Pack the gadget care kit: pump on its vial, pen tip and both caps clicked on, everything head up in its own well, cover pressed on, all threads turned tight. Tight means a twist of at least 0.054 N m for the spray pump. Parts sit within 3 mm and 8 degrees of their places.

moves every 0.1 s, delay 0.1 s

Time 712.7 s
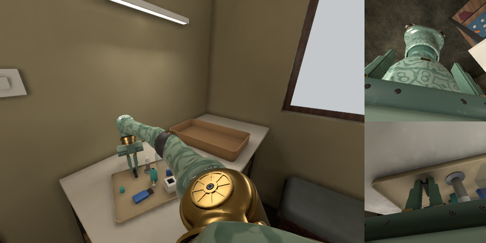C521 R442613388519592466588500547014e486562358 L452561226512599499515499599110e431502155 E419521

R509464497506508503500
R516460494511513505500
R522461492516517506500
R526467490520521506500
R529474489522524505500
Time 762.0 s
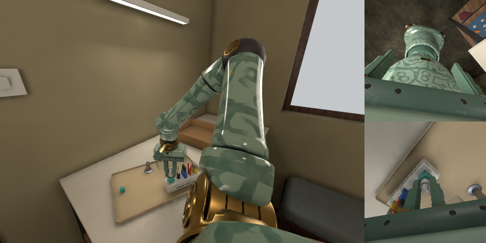C521 R486601366500600500401500511018e533497341 L452561226512599499515499599110e431502155 E419521

hold
hold
hold
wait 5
R500493500e509503500
R499485500e517504498
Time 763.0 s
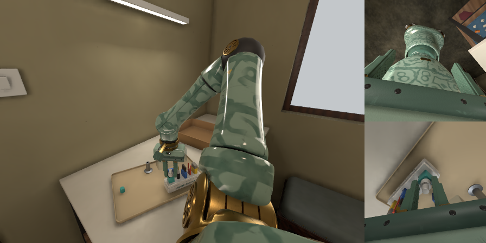C521 R487601366501600500401501511025e533496341 L452561226512599499515499599110e431502155 E419521

R495475500e518503496
R489470499e514504498
R476480497500499500500e500508508
R464495496500498500500e481510517
R455511495500498500500e466513523
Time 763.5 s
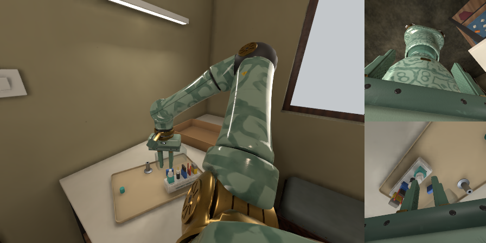C521 R481590366500600501401500510025e538500341 L452561226512599499515499599110e431502155 E419521

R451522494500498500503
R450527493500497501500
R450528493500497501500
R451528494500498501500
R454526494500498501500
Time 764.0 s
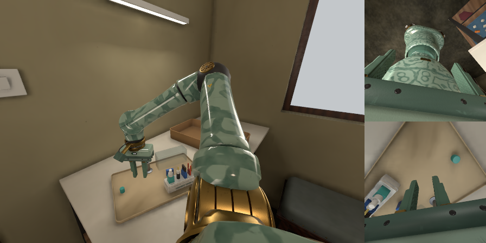C521 R455600363501600500400501506028e517510354 L452561226511599499515499599110e431502155 E419521

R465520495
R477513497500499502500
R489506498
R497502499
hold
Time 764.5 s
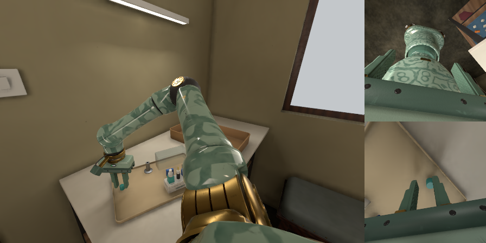C521 R438610361501600500400501504028e500518357 L452561226512599499515499599110e431502155 E419521

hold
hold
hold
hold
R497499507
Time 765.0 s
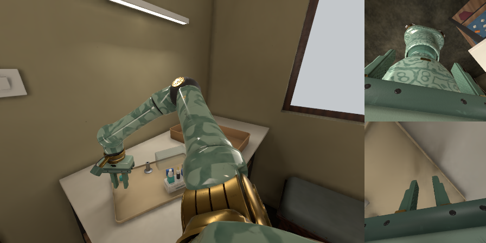C521 R438610361500600500400500504028e500518357 L452561226512599499515499599110e431502155 E419521

R493499516
R488500526
R485500532
R487499528
R491499520500500501500
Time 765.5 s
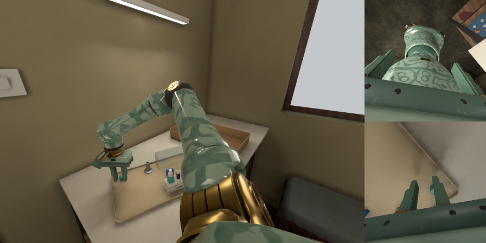C521 R433610371500600500400500503028e496521357 L452561226512599499515499599110e431502155 E419521

R496499510
R499499503
hold
hold
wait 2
R501502500
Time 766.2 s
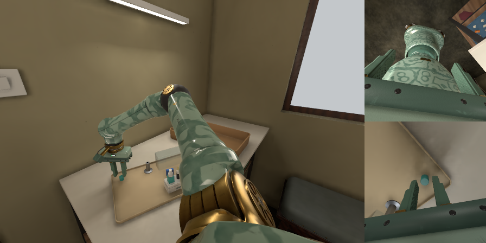C521 R431610376500600500400500503028e494523357 L452561226512599499515499599110e431502155 E419521

R501506501
R501509502
R501511502
R501509500
R501506500
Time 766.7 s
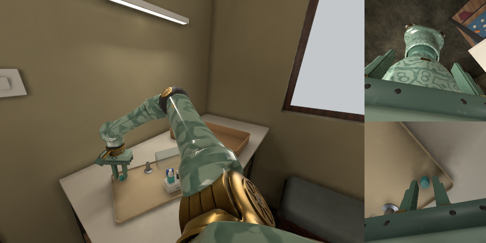C521 R431614377500600500400500503028e493525357 L452561226512599499515499599110e431502155 E419521

R501503500
hold
hold
R500499499500500500481
hold
hold
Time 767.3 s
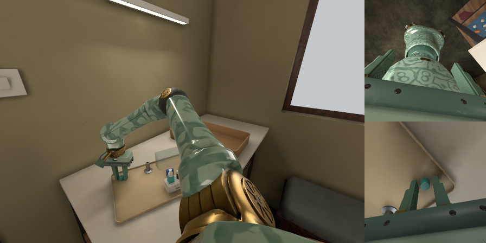C521 R431615377500600500400500503017e492526358 L452561226512599499515499599110e431502155 E419521

hold
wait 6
R509489499
R519478497
R528471496e542499507
R533468495e548504507
